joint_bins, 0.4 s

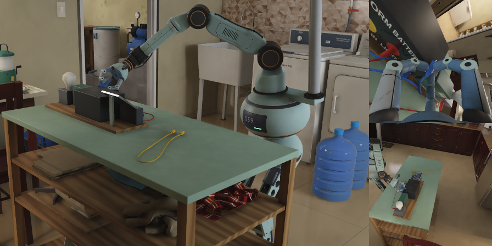R joints 47 52 73 93 48 -59, 611 -436 127, 87 9 -49, 33 -84 43, 11, tips 0 -13 132, 13 7 130, -11 7 132. Torso joints 255. Base. Camera 1652 1353 565, -63 -73 -28, -76 65 3

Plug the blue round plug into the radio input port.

133 141 142 194 174 67 1 128 128 128 129 128 129 128 128 128 128 128 128 128
